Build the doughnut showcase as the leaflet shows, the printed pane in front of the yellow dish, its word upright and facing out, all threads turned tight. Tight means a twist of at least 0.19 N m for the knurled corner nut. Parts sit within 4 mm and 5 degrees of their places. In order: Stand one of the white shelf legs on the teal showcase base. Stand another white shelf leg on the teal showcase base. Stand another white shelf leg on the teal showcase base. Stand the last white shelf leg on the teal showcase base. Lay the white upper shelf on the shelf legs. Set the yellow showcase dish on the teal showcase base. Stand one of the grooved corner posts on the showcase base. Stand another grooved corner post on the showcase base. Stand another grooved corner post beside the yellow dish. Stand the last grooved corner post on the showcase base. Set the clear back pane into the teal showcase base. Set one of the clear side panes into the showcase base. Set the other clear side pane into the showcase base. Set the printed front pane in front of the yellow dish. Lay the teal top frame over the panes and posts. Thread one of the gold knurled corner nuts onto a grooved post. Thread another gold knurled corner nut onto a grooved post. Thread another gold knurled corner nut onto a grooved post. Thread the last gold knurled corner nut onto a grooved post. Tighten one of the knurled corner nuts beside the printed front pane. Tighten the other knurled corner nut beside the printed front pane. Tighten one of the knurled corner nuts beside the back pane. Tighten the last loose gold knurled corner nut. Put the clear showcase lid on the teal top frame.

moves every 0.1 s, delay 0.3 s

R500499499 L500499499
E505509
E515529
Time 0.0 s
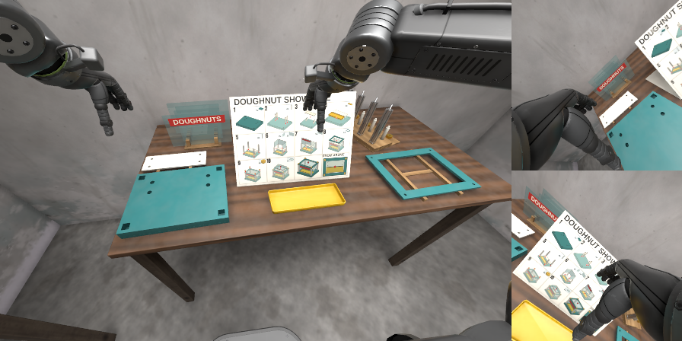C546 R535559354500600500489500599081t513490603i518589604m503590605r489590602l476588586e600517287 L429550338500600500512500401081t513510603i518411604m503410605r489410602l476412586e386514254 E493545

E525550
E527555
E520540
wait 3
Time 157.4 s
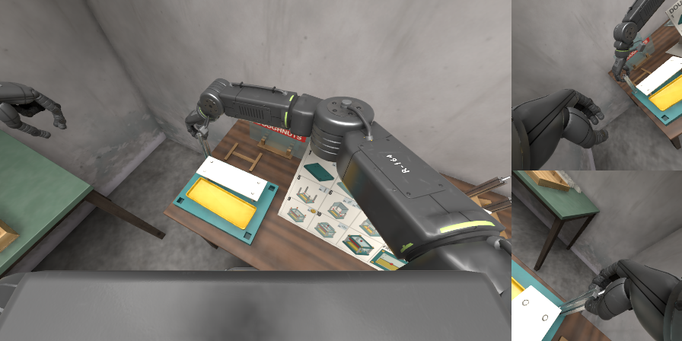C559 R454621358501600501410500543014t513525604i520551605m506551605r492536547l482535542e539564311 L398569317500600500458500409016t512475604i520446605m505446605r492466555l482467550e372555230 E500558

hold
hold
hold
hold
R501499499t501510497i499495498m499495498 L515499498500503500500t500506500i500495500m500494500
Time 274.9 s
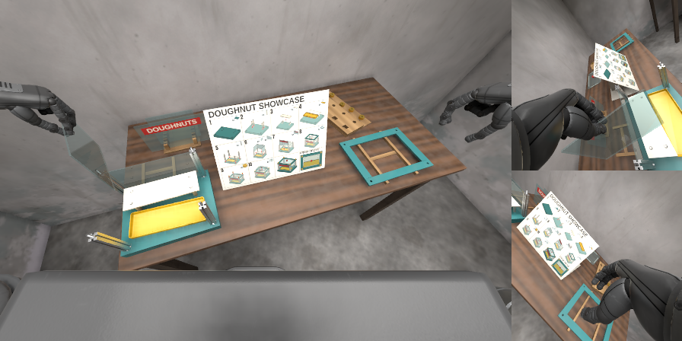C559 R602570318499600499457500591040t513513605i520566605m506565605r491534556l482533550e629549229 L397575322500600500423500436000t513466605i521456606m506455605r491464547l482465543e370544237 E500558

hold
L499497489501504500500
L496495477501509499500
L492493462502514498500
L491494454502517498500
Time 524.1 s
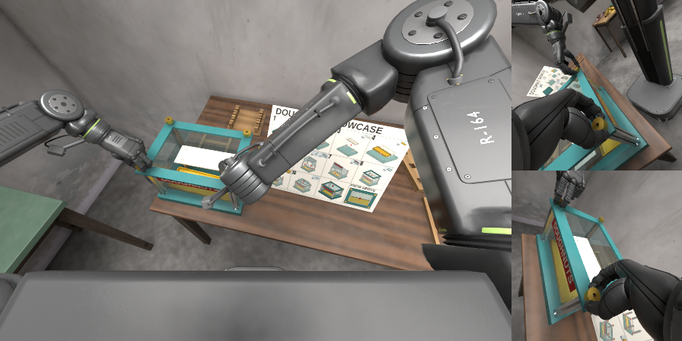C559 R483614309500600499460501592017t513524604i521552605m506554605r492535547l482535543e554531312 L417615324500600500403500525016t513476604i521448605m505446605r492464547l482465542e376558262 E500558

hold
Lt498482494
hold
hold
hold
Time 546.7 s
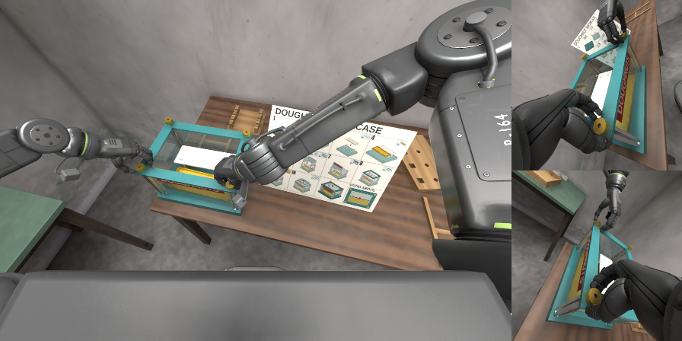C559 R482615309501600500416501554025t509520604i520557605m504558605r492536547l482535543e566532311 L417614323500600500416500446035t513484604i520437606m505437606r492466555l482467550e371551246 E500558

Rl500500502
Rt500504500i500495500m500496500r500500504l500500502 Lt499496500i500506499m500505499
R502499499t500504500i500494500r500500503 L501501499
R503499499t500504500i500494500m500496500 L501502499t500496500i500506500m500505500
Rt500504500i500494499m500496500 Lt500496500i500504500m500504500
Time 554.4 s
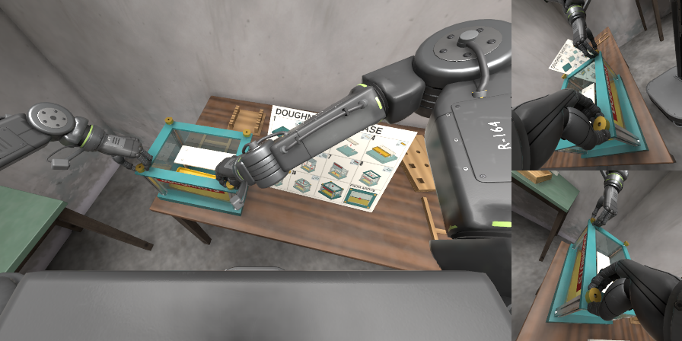C559 R483615309500600500422500562015t508525604i522551605m505554605r492535548l482535543e568538312 L417615324500600500401500485016t515477604i520446606m505450604r492466548l482466543e373555254 E500558

R501499499500512500500 L501499498500513501500t495473489m500509496r500499500
R501499500500510500500 L501499498500510501500
R502499500500508500500t515528488i495487495 L501499498500507501500t493474489
R502499500500507500500 L501499498500506500500
R502499500500506500500t517528487m499483492e493499500 L501499498500506500500
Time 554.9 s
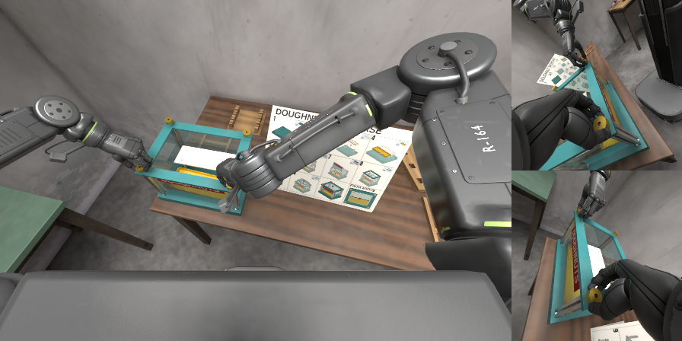C559 R483615309499600500435499576015t507525604i522550605m506555605r491536547l482535542e565542312 L417615324500600500400500505016t517476604i520446605m504450604r491465547l482465543e375557259 E500558

R502499500500505500500 L501499498500506500500t492474489
hold
Rt518529487i496486494 Lt491474489
hold
Lt490474489
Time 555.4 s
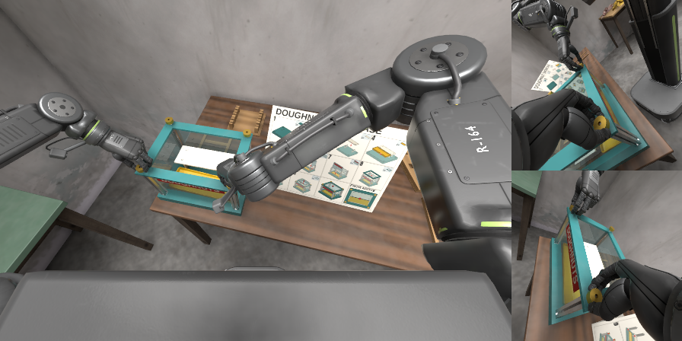C559 R483615309499600500443500582016t507524604i521550605m507555605r491536547l482535542e563542313 L417615324500600500401500515015t517476604i520446605m504451604r491464547l482465543e375558260 E500558

Rt518530486
Rt516526490i497488495m497484493 Lt491478491i498515494m501508496
R503500500500500500500t507511497i499495498m499493497 L501499497500499501500t496490497i499507498m501503498
R503500501500496500500t500499500i500501500m501500500 L501499497500498501500t501500500i500499500m500499500
R503500501501482500500m501501500 L501499497500496501500t501501500
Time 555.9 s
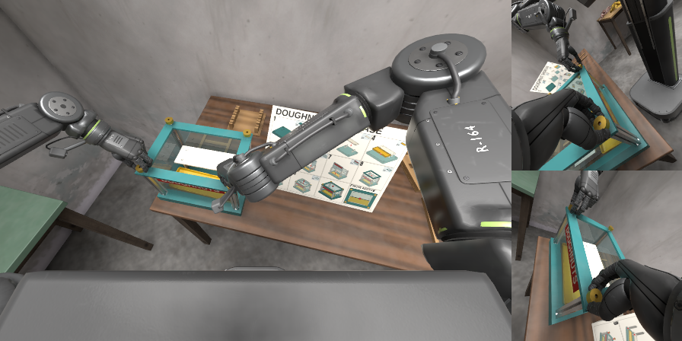C559 R483615309499600500443500582016t508524604i520550605m507555605r491536547l482535542e563542313 L417615324500600500401500517016t516476604i520446605m504451604r491464547l482465543e376558261 E500558

R503500501501464499500t500498500i499502500m501502500e519483495 L501499497500495500500t500502500i500498500m500498500
R503500499500449499500t500499500i499501500m500503500 L501499497500495500500t499502500i500498500m500498500
R502499498500442500500t500496500i500504500m501505500e505457491 Lt499504500i500496500m500495500
R501499499500455501500t503494500i499508500m499508500r500500501l500499501 Lt497505500i499495500m501490500r500501504l500501501
R501499499500473502500t503496500i499508499r500498505l500498504 L501500499t497503500i499497500r500501503l500502504
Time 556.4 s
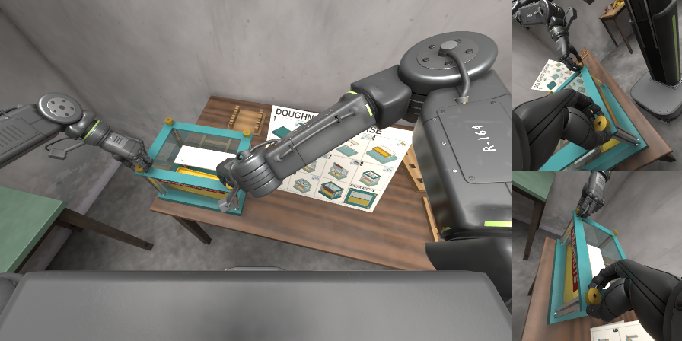C559 R483615309500600500431500572021t508521604i521553605m507556605r491536547l482535542e566540312 L417615323500600500401500513020t517479604i521444606m504449604r491464547l482465543e375558260 E500558

R501499500500489501500t503499500i499507499m498503500r500499504l501497504 Lt497501500m501495501r500502506l500501503
Rt502501500i500502500m499499500r500499506l501499505 Lr500501504l501501505
Ri500499500m499497500 Lr500501504
R501499499r500499504 Lt499499500l500500503
Rt501504500i500497500m500496500l500500502
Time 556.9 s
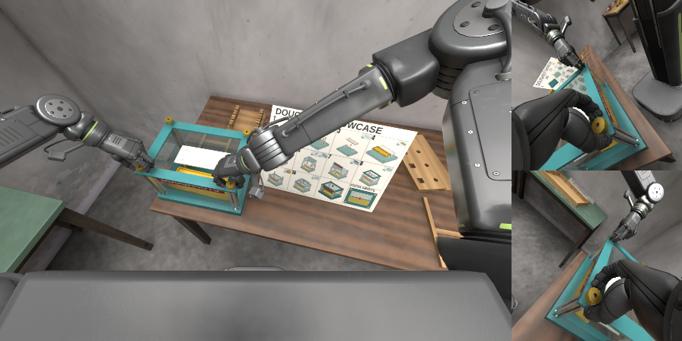C559 R483615309500600500403500526035t511516604i520563605m506564605r491534550l482533545e567528310 L417615323500600500401500510032t514483604i520439605m505439605r492465551l482467545e375557259 E500558

Ri500496500m500495500 Lm501500500r500500501l500500501
R501499499t501504500m500495500
Rt500503500i500496500m500495500 Li501499500
Rt500503500i500496500m500495500
Rt500503500m500495500
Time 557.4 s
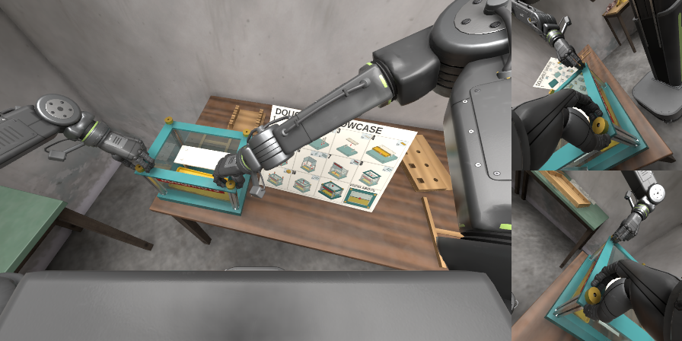C559 R483615309500600500403500525027t512520604i520560605m505559605r491534555l482533549e567528310 L417615323500600500401500510031t513482604i520439605m505439605r492466555l482467549e375557259 E500558

Rt500498500i500496500m500500499
Ri500498500m500501499
Rt501510498i500497499m500495498r500500499
Rt502521494i499492497m500489496r500500498l500500498 L501499499i499500499m499499500
Rt502522493i499491497m499489496r500500497l501500498
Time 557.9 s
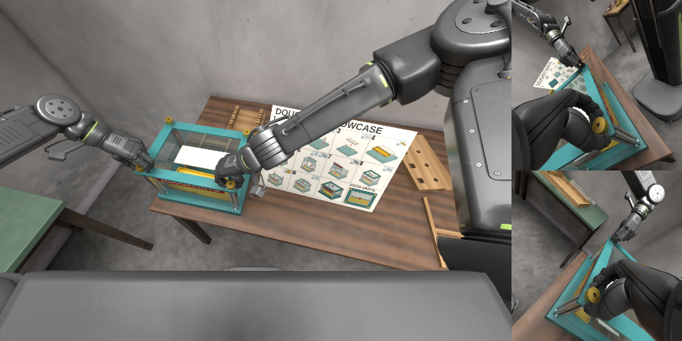C559 R483615309500600500403500525022t512521604i520555605m505555605r491534555l482533550e567527310 L417615323500600500401500510031t513482604i520439605m506439605r492466555l482467550e375557259 E500558

Rm499489496 Li499500500
R501499499500502500500r500500498l501501498
R501499499500507500500t501519494r500500498 Li500500501m500501500
R501499499500511500500r500500498l500500498
R501499499500514500500
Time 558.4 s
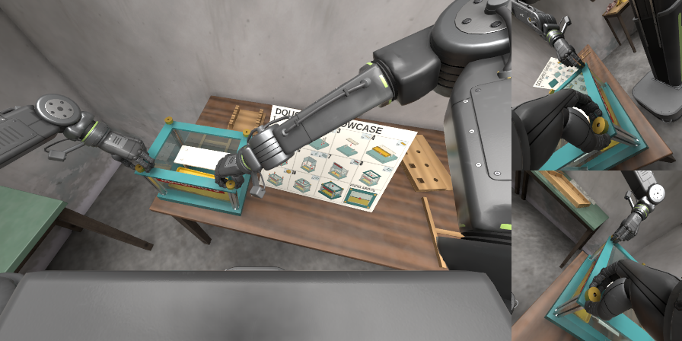C559 R483615309500600500403500525018t513524604i520554605m505554605r492533553l482533548e567528310 L417615323500600500401500510031t513482604i520439605m505438605r492466555l482467550e375557259 E500558

R501499499500515501500r500500498l500500498
R501499499500515501500
R501499499500515500500
R501499499500515500500t505522492i498492497m500487494r500501498l500501499
R501500499500515500500t506525491i498490497m500485493l500501499
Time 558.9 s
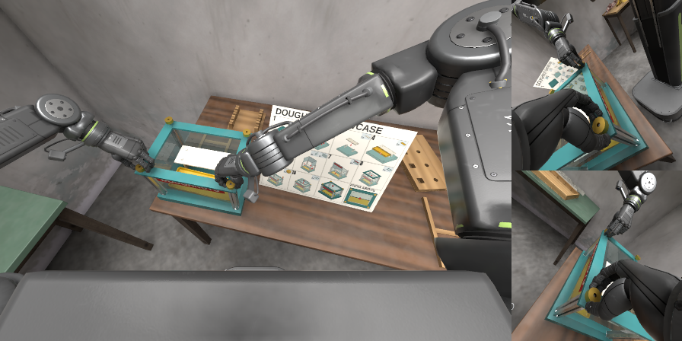C559 R483615309500600500408500540018t511523604i520553604m505554605r492533550l482533545e569532310 L417615323500600500401500510031t513482604i519439606m505439605r492466555l482467550e375557259 E500558

R501499499500515500500t508527489i498489496m499483492
R502499499500515500500r500501499l500501499
R502499499500515500500
R501499499500514500500t510527489r500501499
R501499499500512500500
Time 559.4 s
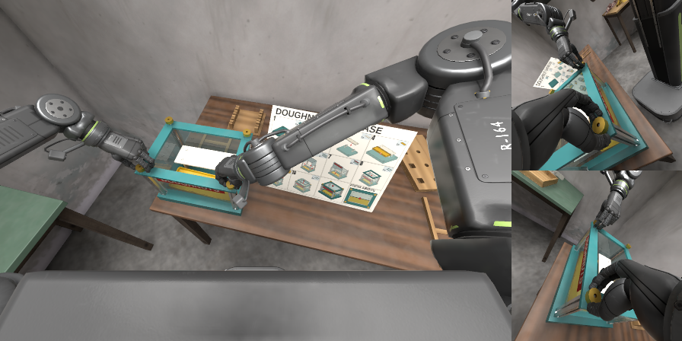C559 R483615309500600500419500558017t508524604i521552604m506555605r492534548l482534544e569538311 L417615323500600500401500510031t513482604i520439606m505439605r492466555l482467550e375557259 E500558

R501499499501509500500e494500502 Li501500499
R501499499501507500500
R501499499500506500500t512526489i496489496r500501500
R501499499500505500500
R501499500500505500500 Li499500501
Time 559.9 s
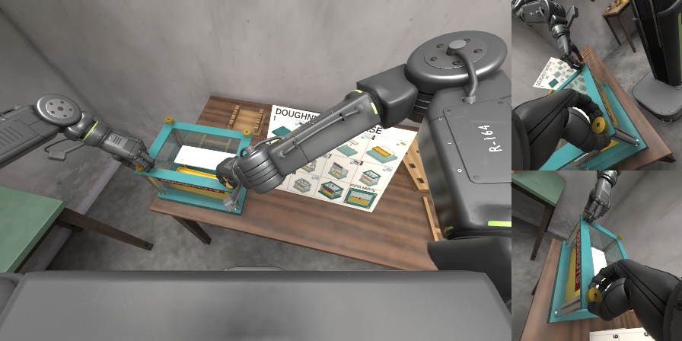C559 R483615309499600500429500571015t508525603i522552604m504554605r492535547l482535543e567541312 L417615323500600500401500510030t513482604i520439605m505439605r492466555l482467550e375558259 E500558

R501499500500505500500t513527489
R502499500500506500500
R502499500500506500500
R502499500500506500500t514527488
R502499500500506500500
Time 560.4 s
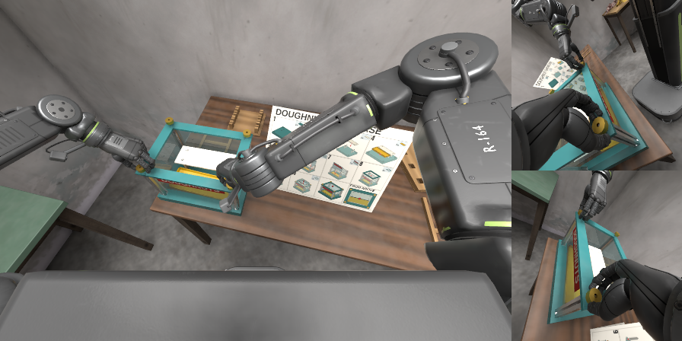C559 R483615309499600500434500575016t508525604i521552604m504554605r492536547l482535543e566542313 L417616323500600500401500510031t513482604i520439606m505439605r492466555l482467550e375558259 E500558

R502499500500506500500
R501500499500499500500t515528488m500483492 Li501500499
hold
hold
hold
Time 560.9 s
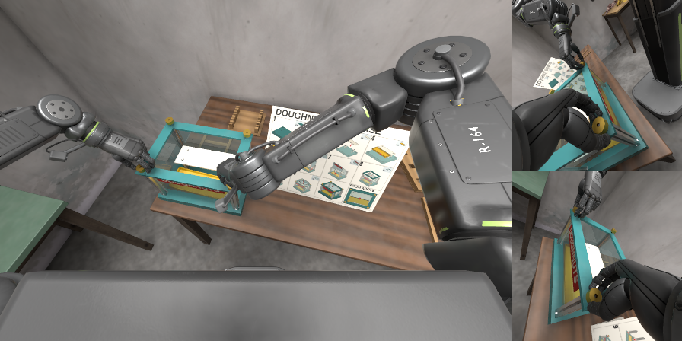C559 R483615309499600500439500579016t508525604i521552604m504554605r492536547l482535543e565543313 L417616324500600500401500510031t513482604i520439606m505439605r492466555l482467550e375558259 E500558

hold
R502499500t510520493i498492498m501488495 L501490499t500502500i499498500m500498500
Rt503506499i499498500m501496499 L502482499i499498501
Rt500499500i500501500m500501500 L502477500500495500500
R501498499t500499500i500501500m499501500 L502477502500490500500
R502491499t500499499i500502499m499502499 L503480505500484500500
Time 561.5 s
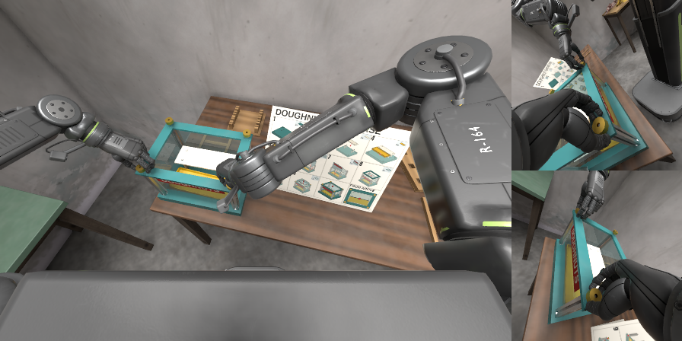C559 R483616309500600500437500577016t511524604i520552604m503554605r492536547l482535543e565542313 L417615323500600500401500510031t513482604i520439605m505439605r492466555l482467550e375557259 E500558

R501483499t500498500i500502500 L503483508500480500500
R501477501500496500500t501494500i499506500m500506500r500500501l500500501 L504486511500477500500
R502475503500490500500t502493500i499508500m501506500r500498503l500498502e512477495 L504488514500476500500
R504477510500484500500t502495500i499506500m502505500r500498505l501498505e516475492 L504489515500476500500
R505479517500480500500t502498500r500499503l500499503e520474491 L505490516501476500500
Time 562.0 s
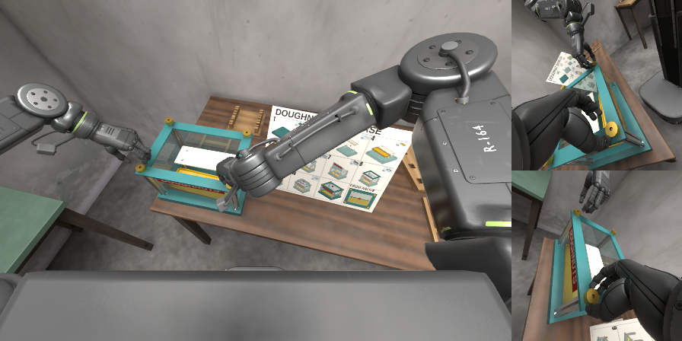C559 R483613309499600500437500578022t510521604i521555605m503556605r492536547l482535543e565541312 L418607325500600500400500495034t513484604i520437606m505437605r492466555l482467550e374555256 E500558

R506483522500478500500r500500502e519476490 L505492516501476500500
R507485525500477500500r500500502l500500501 L505493517501477500500
R508488526500477501500t500501500 L505494517500477500500
R507490527500477501500 L505494517500477500500
R507491528500477501500r500500502l500500501 L505494517501476500500
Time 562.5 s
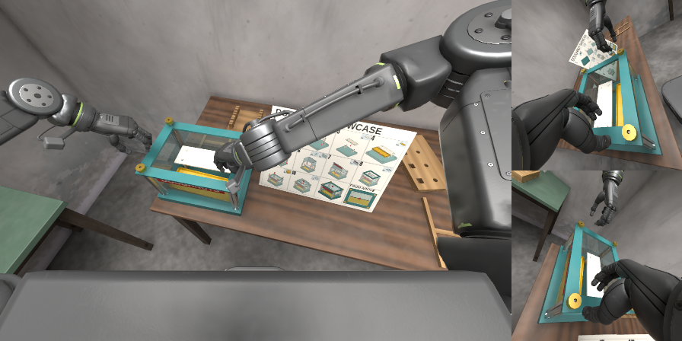C559 R484605314500600500422501563035t512515604i520562605m505563605r492534551l482534547e571531310 L419603331500600500407500462034t513484604i520437606m505437605r492466555l482467550e373554255 E500558

R507492530501478500500l500500501 L505495518501476500500
R507493531501478501500l500500501 L505495518501476500500
R507495530501477501500r500500501l501500502e510526505 L505496518501476500500
R508497529501477501500 L505497518501476500500
R508498528501476500500 L505497518501476500500
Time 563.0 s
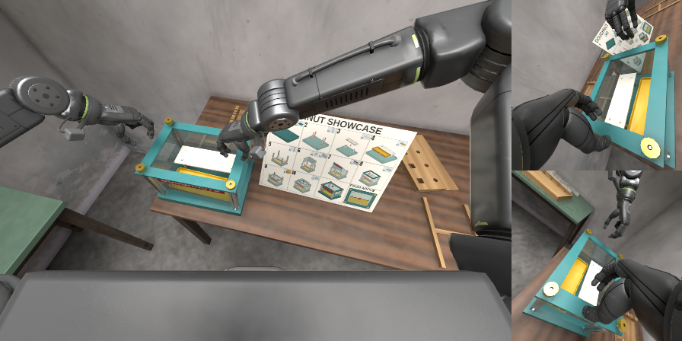C559 R486601325500600499406501535034t512516604i520562605m505563605r492534554l482533548e575524306 L420601339500600499425500434034t513484604i520437606m505437605r492466555l482467550e374554257 E500558

R508499527500476500500 L505497517501477500500
R508500527500476500500 L505497517500477500500
R508502528500476501500 L505498518500476500500
R507503528501477501500 L505499518500476500500e508502520
R507505528501477500500 L505499518501476501500
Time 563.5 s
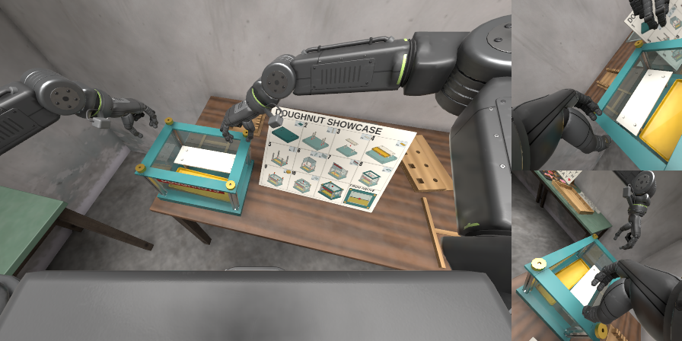C559 R489599338500600500400500503034t513516604i520562605m505563605r492534555l482533550e577536309 L422600347500600500451500413034t513484604i520437606m505437605r492466555l482467550e375555261 E500558

R507507527501477500500 L505499518501476501500
R507511524501477500500 L505500517501476501500
R506515520500479500500 L505500518501476500500
R504518513500483500500 L505501518501476500500
R502518506501488500500 L505502518500476500500
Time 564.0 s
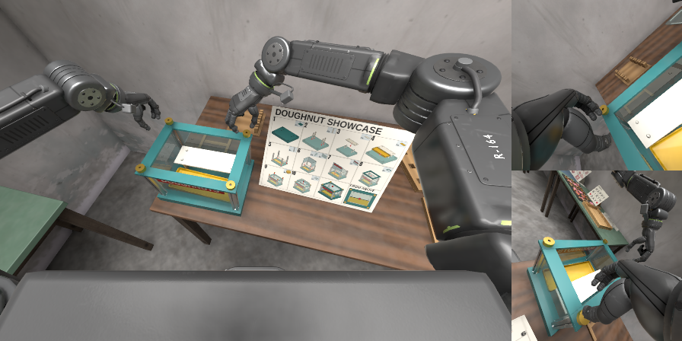C559 R492601350500600500404500470034t513516604i520562605m505563605r492534555l482533550e569548312 L423600354500600499483499401034t513484604i520437606m505437605r492466555l482467550e378556268 E500558

R502513501 L506503517500477501500
L506504516500477501500
L506505516501477501500e518500525
L505507515501476501500e520496527
Re495497501 L504510514501477501500e519493525
